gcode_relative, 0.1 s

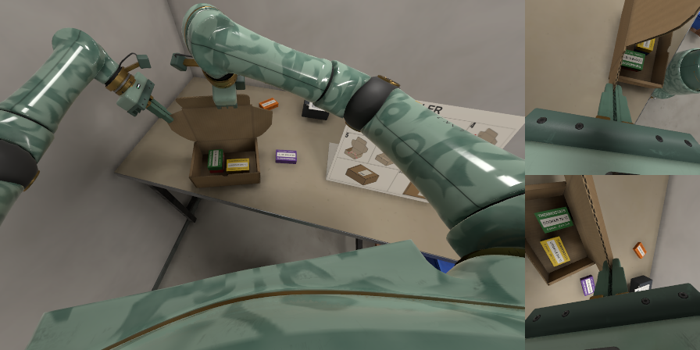R 576 1 1049, 53 -4 -85, 84 -8 53, 2. L 620 201 975, -4 -49 -87, -100 9 0, 2. Base. Camera 137 -12 1350, 51 -9 -85, -17 -98 0

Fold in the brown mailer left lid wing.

T1 G91 G1 X-2.3 Y0.2 Z-1.8 A-0.3 B-4.0 C-0.2 S0.1
T2 G91 G1 X0.0 Y0.0 Z0.0 A0.0 B0.0 C0.0 S0.2
